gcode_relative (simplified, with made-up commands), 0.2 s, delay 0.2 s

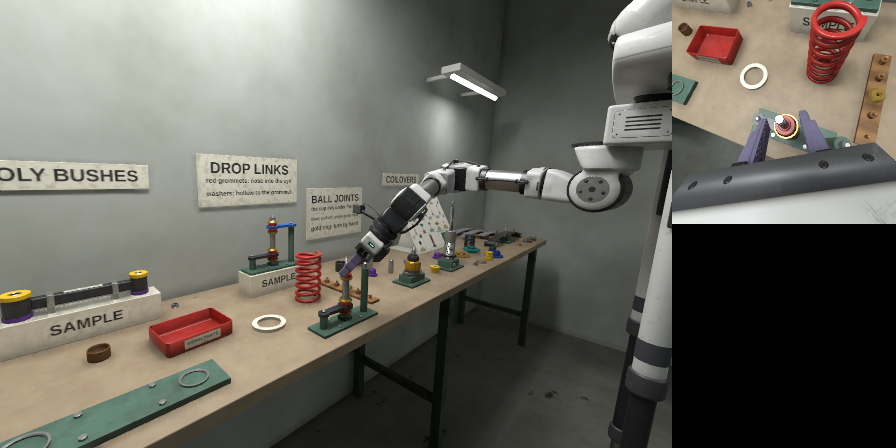R 691 391 883, 57 29 -77, 46 -89 1, 42. Base. Camera 192 983 1119, 67 -73 -15, -74 -68 2

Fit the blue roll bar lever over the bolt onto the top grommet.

G91 G1 X6.1 Y-20.3 Z35.6 A0.0 B0.6 C-3.7 S41.8
